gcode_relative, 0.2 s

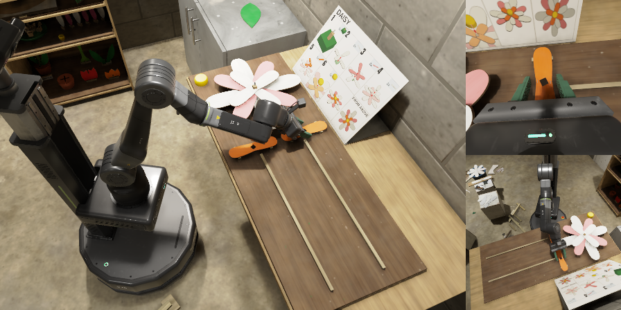R 688 211 857, 62 35 -70, 49 -87 0, 53. Base. Camera 541 -619 1873, -7 56 -83, 99 14 1

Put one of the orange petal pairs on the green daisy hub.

G91 G1 X0.0 Y0.4 Z-1.5
